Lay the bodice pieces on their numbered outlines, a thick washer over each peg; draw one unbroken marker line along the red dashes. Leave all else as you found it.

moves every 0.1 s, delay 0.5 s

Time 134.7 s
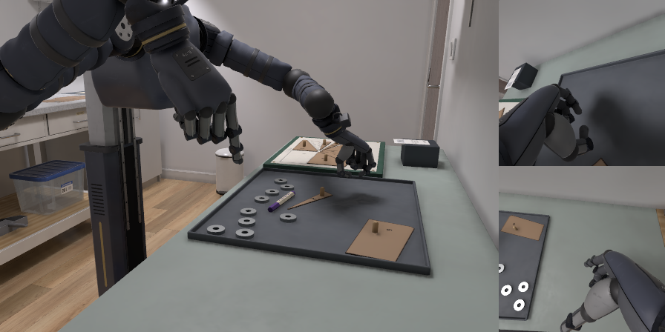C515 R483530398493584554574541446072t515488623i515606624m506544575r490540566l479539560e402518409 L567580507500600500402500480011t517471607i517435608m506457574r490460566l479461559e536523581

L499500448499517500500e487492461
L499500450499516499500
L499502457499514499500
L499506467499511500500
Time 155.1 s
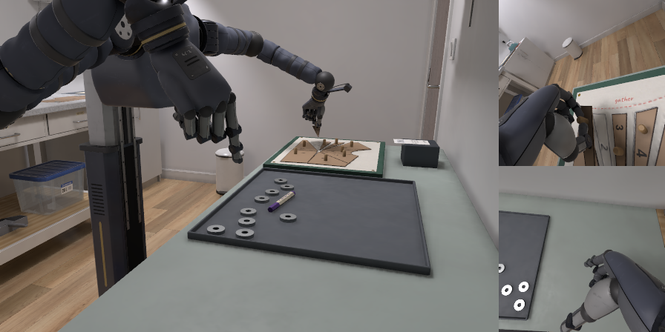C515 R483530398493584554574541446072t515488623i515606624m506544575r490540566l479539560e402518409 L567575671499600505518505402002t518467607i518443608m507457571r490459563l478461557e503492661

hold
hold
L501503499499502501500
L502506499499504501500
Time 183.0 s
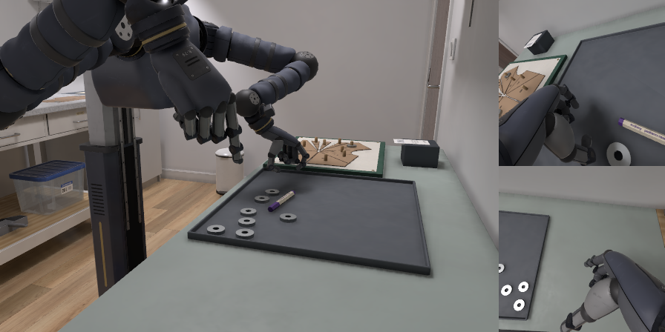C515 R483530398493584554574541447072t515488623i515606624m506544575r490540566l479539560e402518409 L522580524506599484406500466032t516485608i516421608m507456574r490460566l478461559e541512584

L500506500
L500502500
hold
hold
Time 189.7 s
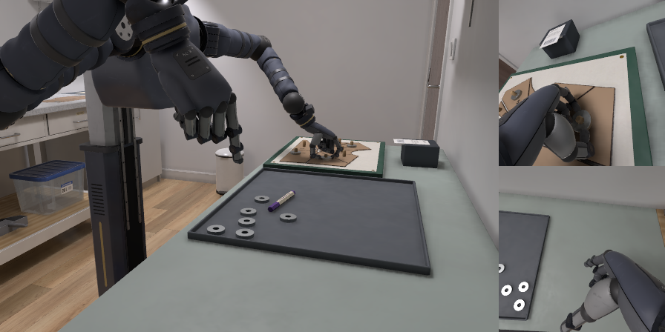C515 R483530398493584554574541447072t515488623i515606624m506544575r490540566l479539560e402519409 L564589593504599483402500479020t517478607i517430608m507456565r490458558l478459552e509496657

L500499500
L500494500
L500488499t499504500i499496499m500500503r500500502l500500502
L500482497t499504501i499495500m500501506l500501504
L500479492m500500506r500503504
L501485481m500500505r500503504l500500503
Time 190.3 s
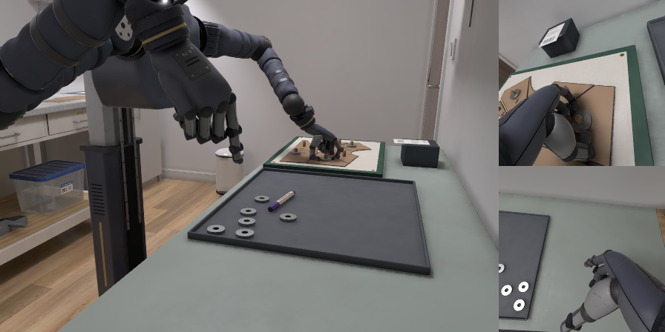C515 R483530398493584554574541447072t515488623i515606624m506544575r490540566l479539560e402519409 L564589594504599483402500479025t517481607i517426608m507456565r490458558l478459552e509496657

L502493468500499500500m500500503l500500502e525499483
L500499456m500500502r500500502e537502470
L499500449500499500500r500498503l501501503e540504464
L495501447500499500500l501501502e538508460
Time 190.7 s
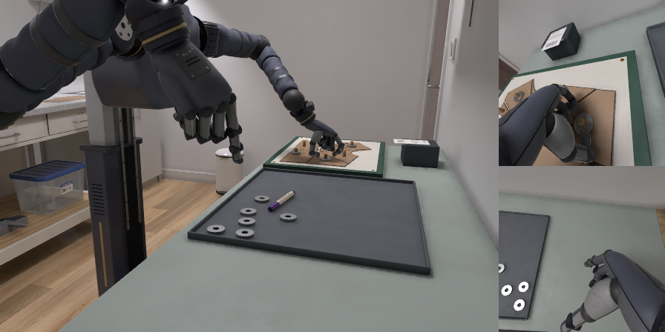C515 R483530398493584554574541447072t515488623i515606624m506544575r490540566l479539560e402519409 L564583593504598483402500478030t516484607i516422608m507457569r490459560l478459555e507495658

L492500448500499500500m500500501r500499501e534509458
L488500450500499500500e531507456
L486499452500499500500
L482500454500499500500
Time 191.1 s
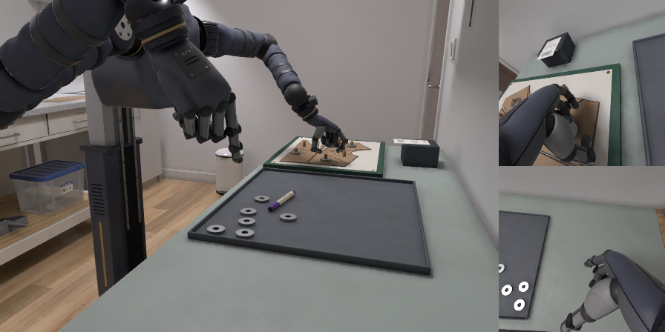C515 R483530398493584554574541446072t515488623i515606624m506544575r490540566l479539560e402519409 L564580577504598483403500478031t516485608i516421608m507457573r490461564l478460557e521495646

L479500456500499500500r500500501e518512455
L476500458500499500500e516509454
L473500459500499500500
L470500460500499500500
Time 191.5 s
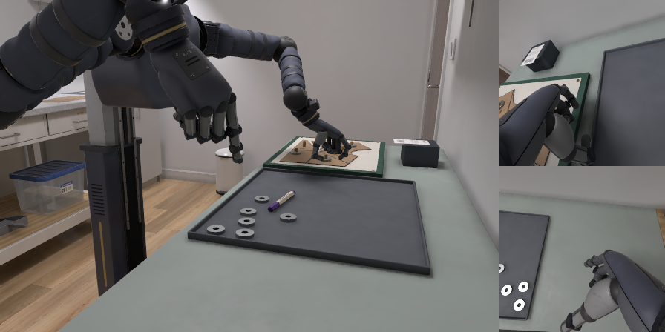C515 R483530398493584554574541446072t515488623i515606624m506544575r490540566l479539560e402519409 L560580555504598483403500476031t516485608i516421608m507456574r490460566l479461559e534499627

L467500462500499500500e505514453
L464500464500499500500e501515452
L461500466500499500500e497517452
L457500468500499500500e494517452
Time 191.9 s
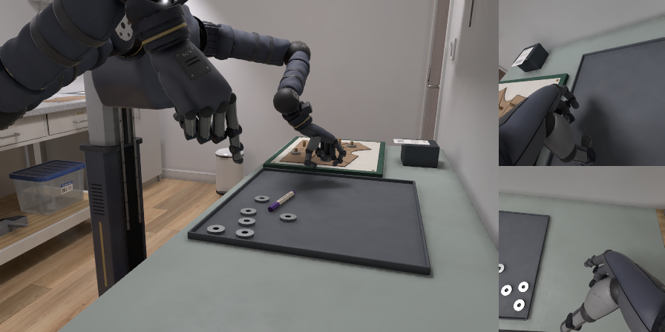C515 R483530398493584554574541446072t515488623i515606624m506544575r490540566l479539560e402519409 L550580536505598483403500474031t516485608i516421608m507456574r491460566l479461559e541504607

L455500470500499500500e490518452
L455500472500499500500e486518454
L457502476500499501500e483518458
L466507483e484517469
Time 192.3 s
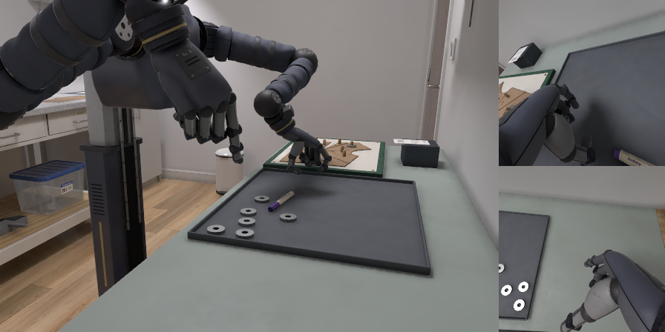C515 R483530398493584554574541446072t515488623i515606624m506544575r490540566l479539560e402518409 L535580519505598483404500472031t516485608i516421608m507456574r491460566l479461559e541511586

L477513490500499500500e487515480
L489515495
L497513499
L500507501
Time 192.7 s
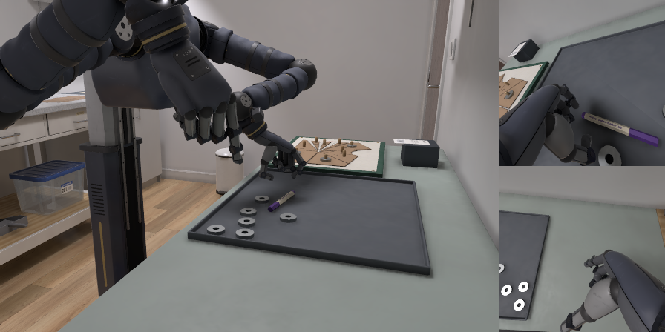C515 R483530398493584554574541447072t515488623i515606624m506544575r490540566l479539560e402518409 L515580506505598484404500471031t516485608i516421608m507456574r491460566l479461559e535519566

hold
hold
L500506500
L501512499
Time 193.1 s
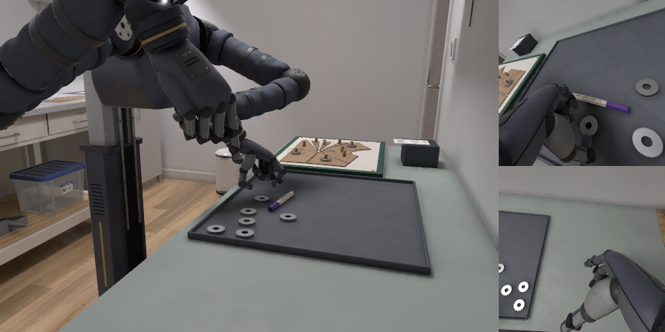C515 R483530398493584554574541447072t515488623i515606624m506544575r490540566l479539560e402518409 L507586502506599484405501469031t516485608i516421608m507456574r491460566l479461559e531524561

L501514499
L500513500
L499508501
hold
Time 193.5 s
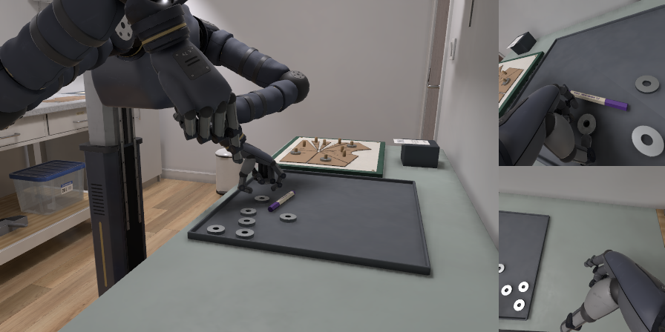C515 R483530398493584554574541447072t515488623i515606624m506544575r490540566l479539560e402518409 L507587503505599484405500470031t516485608i516421608m507456574r491460566l479461559e531525561

Lt500497499i500504499
Lt501496499i501505499
Lt501495500
Lt501495500i501505500
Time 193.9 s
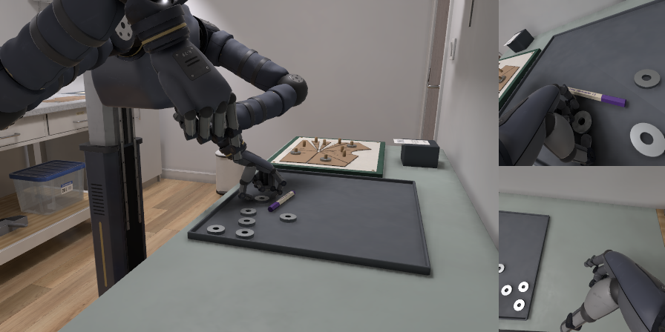C515 R483530398493584554574541447072t515488623i515606624m506544575r490540566l479539560e402518409 L507593502505599484405500470031t516485607i516421608m507456574r491460566l479461559e529528561

Li500505500
hold
Lt499502500i500501500
Lt499500499i500502499m500500498r500500498l500500499
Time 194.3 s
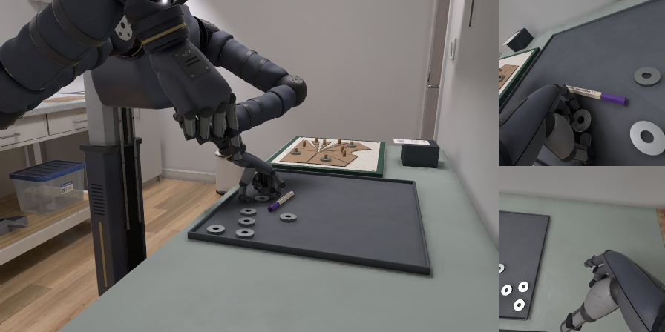C515 R483530398493584554574541447072t515488623i515606624m506544575r490540566l479539560e402519409 L507593502505599484405500470026t516482606i516425607m507456574r491460566l479461559e529528561

Lt499498499i500503499m500500497r500500497l500500497
L500496500t500496499i500504499m500500497
L500490500m500500497r500500497l501500497e504493499
L500481500t501496499i501504499m500500497r499500497e506489499
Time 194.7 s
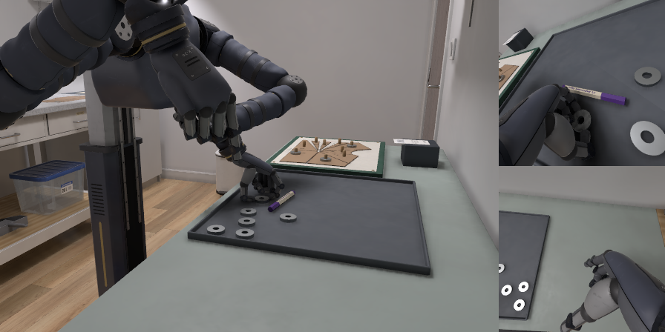C515 R483530398493584554574541447072t515488623i515606624m506544575r490540566l479539560e402519409 L507593502505599484405500470021t517479607i517429607m507456574r491460566l479461559e529528561

L500474500m500500497l500499498e506488500
L502474501m500500497r500500497l500500498e506488501
L506479504500499500500m500500497l500499498
L515487510500496500500
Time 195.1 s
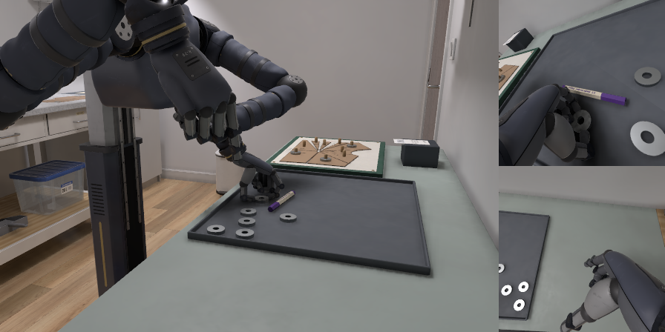C515 R483530398493584554574541447072t515488623i515606624m506544575r490540566l479539560e402519409 L507592502505599484405500470020t516478606i517430607m507456571r491460564l479461557e530526561

L525495517500493500500i500505499m500499498r500499498l500499499
L534499524500491500500e512492531
L540500529500489500500e512491537
L541500532500488500500t500497499r499498499e510491539
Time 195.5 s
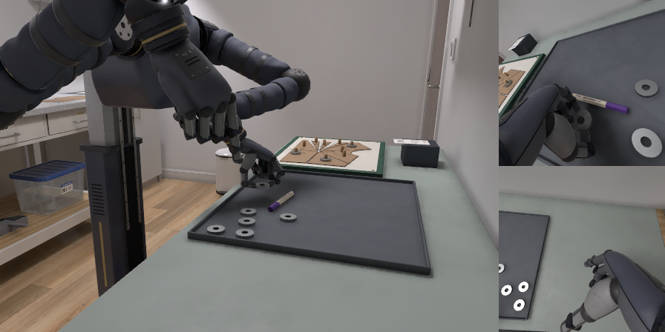C515 R483530398493584554574541447072t515488623i515606624m506544575r490540566l479539560e402519409 L507582503505598483405500470020t517478606i517430607m507456567r490460560l479460554e533522562

L539500533500488500500e508490538
L537499533500487500500e505492537
L536499533500487500500e502494535
L533500534500488500500e501492533
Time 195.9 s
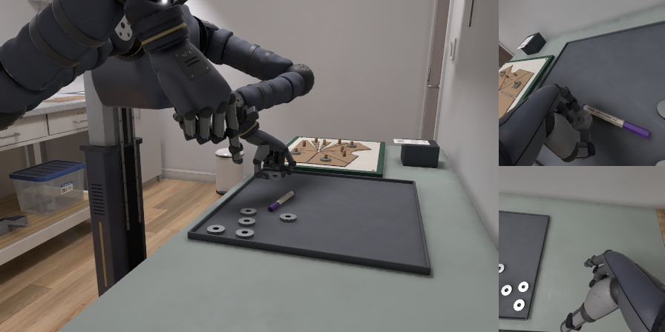C515 R483530398493584554574541447072t515488623i515606624m506544575r490540566l479539560e402519409 L520579511507598484409500459020t517478606i517430608m507455565r490459558l478459553e538518575

L531500534500488499500e500492531
L528500534500487499500e498494530
L526500534500487500500e497493529
L524500535501488500500
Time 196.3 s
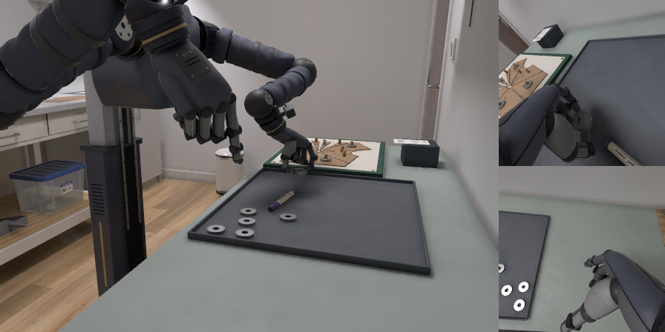C515 R483530398493584554574541447072t515488623i515606624m506544575r490540566l479539560e402519409 L537579525510599486418500442020t517478606i517430608m507455565r490458557l478459553e540515591

L522499536501488500500
L520499536500488500500
L518500536500488500500
L515500537500487500500e493493523
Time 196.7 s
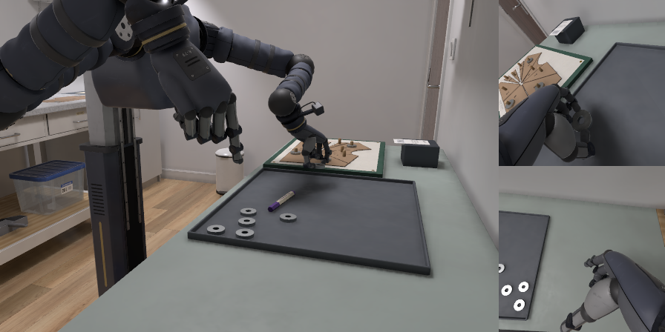C515 R483530398493584554574541447072t515488623i515606624m506544575r490540566l479539560e402518409 L550579540513598487431500428020t517478606i517430608m507455565r490458557l478459553e540512605

L513500537500487500500
L511499537500488500500
L509500538500488499500
L507500539500487500500
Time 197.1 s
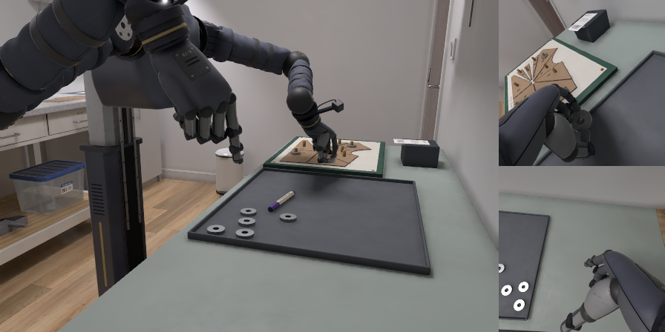C515 R483530398493584554574541447072t515488623i515606624m506544575r490540566l479539560e402519409 L560579556514599490445500416020t517478606i517430608m507455565r490458557l478459553e537510617

L504500539501487500500
L502499539501488500500e488492522
L500500539500488500500e487491522
L498499539500488500500
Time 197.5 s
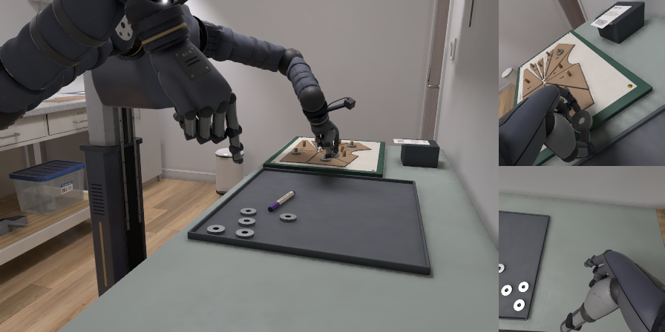C515 R483530398493584554574541447072t515488623i515606624m506544575r490540566l479539560e402519409 L566579572516598493462500408020t517478606i517430608m507455565r490458557l478459553e533508627

L496500540500488500500
L494500541500487500500
L492500541500487500500
L489500541500488500500
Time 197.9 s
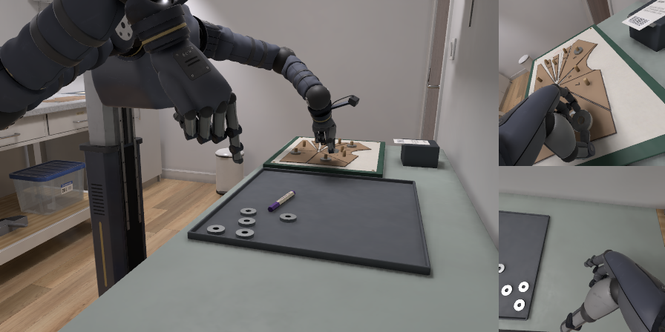C515 R483530398493584554574541447072t515488623i515606624m506544575r490540566l479539560e402519409 L568579590517598497480500402020t517478606i517430608m507455565r490458557l478459553e527505637

L487499542501488500500
L485499542501488500500
L483500542500488500500
L481500543500487500500
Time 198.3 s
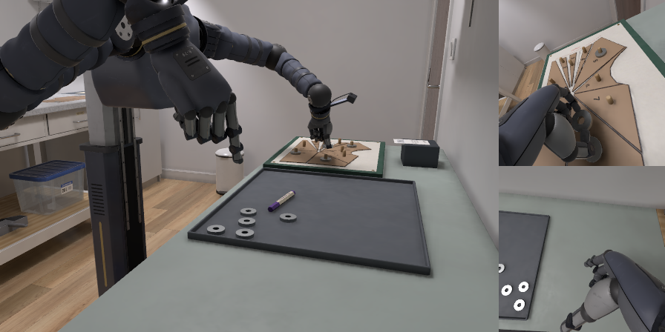C515 R483530398493584554574541447072t515488623i515606624m506544575r490540566l479539560e402519409 L566580607517598500499500400020t517478606i517430608m507455565r490458557l478459553e519503647

L479500543500487500500
L479500540500489500500
L480501535500491500500
L485504524500493501500
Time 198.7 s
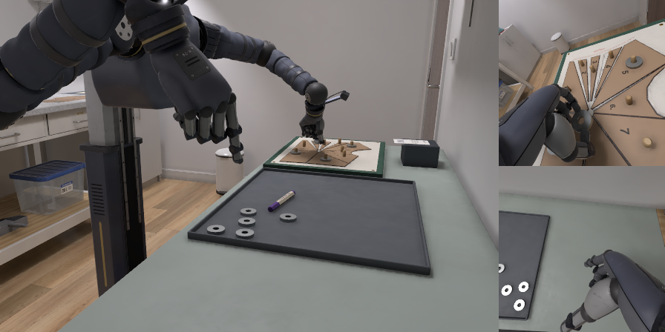C515 R483530398493584554574541447072t515488623i515606624m506544575r490540566l479539560e402519409 L560580626517598503518500402020t517478606i517430608m507455565r490458557l478459553e509499656

L491506514500496501500
L496504506
L499501502
hold
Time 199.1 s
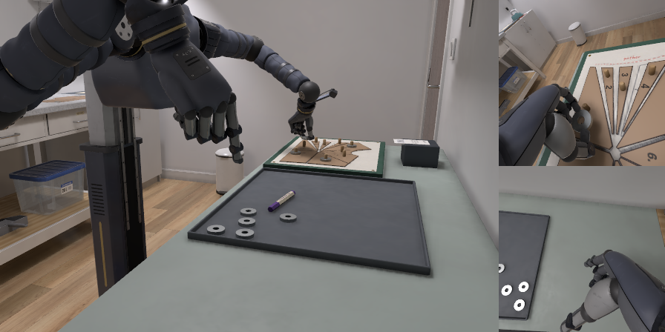C515 R483530398493584554574541447072t515488623i515606624m506544575r490540566l479539560e402519409 L552580644517598506535500406020t517478606i517430608m507455565r490458557l478459553e498494663

hold
L505499500
L510500499
L512500499
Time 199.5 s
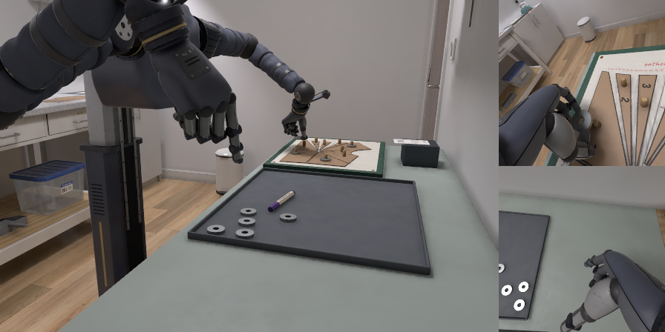C515 R483530398493584554574541447072t515488623i515606624m506544575r490540566l479539560e402519409 L548582650515599507540500408020t517478606i517430608m507455565r490458557l478459553e497494664

L510500500
L506503500
L502507499500500499500
L500512500
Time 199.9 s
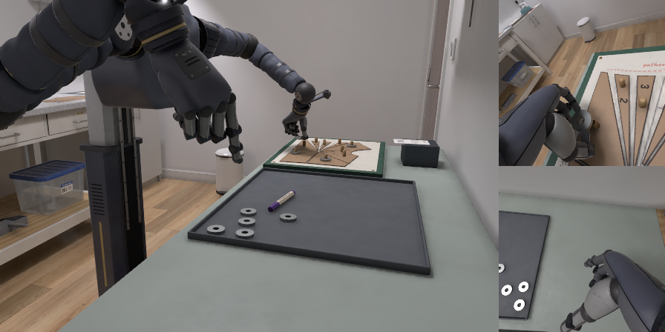C515 R483530398493584554574541447072t515488623i515606624m506544575r490540566l479539560e402519409 L550582650515599507540500408020t517478606i517430608m507455565r490458557l478459553e498494663

L499514501
L500513500
L500509500t500498500i501504499
L500504500t500499500i500501500
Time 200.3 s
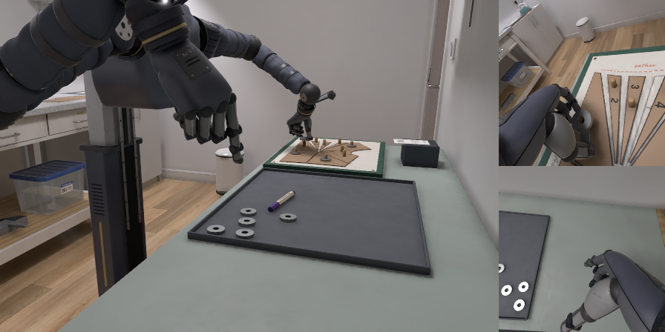C515 R483530398493584554574541447072t515488623i515606624m506544575r490540566l479539560e402519409 L553583650516599507540500408020t517478606i517430608m507455565r490458557l478459553e500496662

Lt500501500i500499500
Lt500502500i500498500
Lt500503500i500497500
L500500500
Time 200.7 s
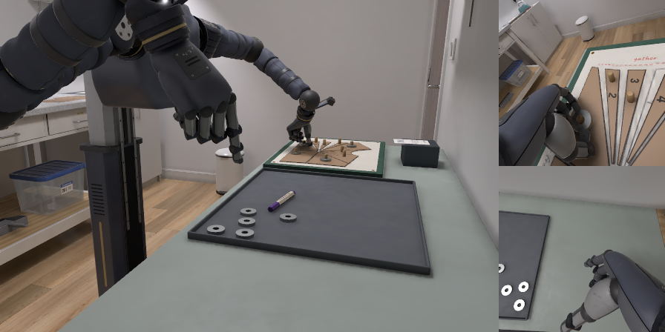C515 R483530398493584554574541447072t515488623i515606624m506544575r490540566l479539560e402519409 L553589650516598507540500408020t517478607i517430608m507455565r490458557l478459553e502497661

Lm500500501r500501501l500500501
Lt499500499m500501505r500500503
L500499500m500501507r500500504l501503503
L500495500r500501504l501502504
L500489499t499504501i499496500m500500504r500500503
L500483497i499495500r500500502l500500502
